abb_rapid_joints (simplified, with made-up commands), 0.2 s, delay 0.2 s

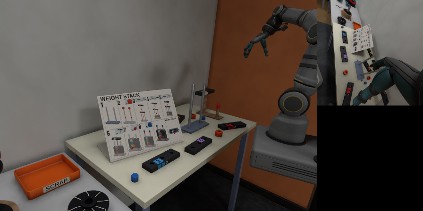R joints 10 -14 -48 86 18 93 -76, 237 -248 474, -11 -10 -99, 94 32 -13, 81, tips 13 -10 103, 18 89 104, 3 90 105. Torso joints 590. Base. Camera 188 958 515, 42 -86 -30, -89 -46 5
MoveAbsJ [9.8,-13.6,-48.0,86.2,17.7,92.7,-75.6], v10, fine, tool0;
g_MoveTo 80.6;
Set_thumb [12.6,-10.4,103.3];
Set_index [17.8,89.0,104.3];
Set_middle [3.4,89.6,105.3];
Set_torso [589.5];
Set_base [0.0,0.0,0.0];

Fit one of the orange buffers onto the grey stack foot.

MoveAbsJ [26.1,5.7,-32.4,111.2,37.3,78.6,-89.2], v600, fine, tool0;
